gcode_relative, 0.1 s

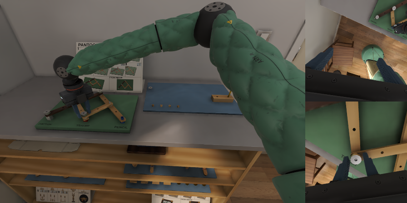R 673 242 65, 0 0 -100, 65 -76 0, 34. L 548 543 485, 0 0 -100, 0 -100 0, 110. Base. Head -6 34. Camera 149 -3 466, 82 -10 -57, -11 -99 1

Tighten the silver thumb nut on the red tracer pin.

T1 G91 G1 X-0.3 Y0.2 Z0.1
